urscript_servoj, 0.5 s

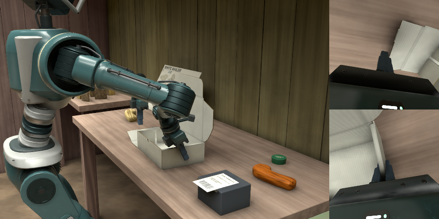R joints 69 41 -102 109 39 -68 87, 463 -155 39, 42 -2 -91, -7 -100 -1, 9. L joints 79 50 -102 89 83 -69 38, 481 286 60, 0 -1 -100, -5 -100 1, 0. Torso joints 428. Base. Camera -193 -1217 543, 46 85 -25, 88 -48 -1
servoj([1.1989, 0.7125, -1.7754, 1.8983, 0.6838, -1.1877, 1.5169]) # right
rq_move(234) # right
servoj([1.3747, 0.8787, -1.7859, 1.5569, 1.4476, -1.1998, 0.6620]) # left
rq_move(255) # left
set_torso([0.428])
set_base([0.000, 0.000, 0.0000])

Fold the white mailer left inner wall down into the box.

servoj([1.1908, 0.7129, -1.7787, 1.8913, 0.6767, -1.1758, 1.5196]) # right
rq_move(238) # right
servoj([1.3060, 0.8480, -1.7819, 1.4821, 1.4460, -1.1307, 0.6143]) # left
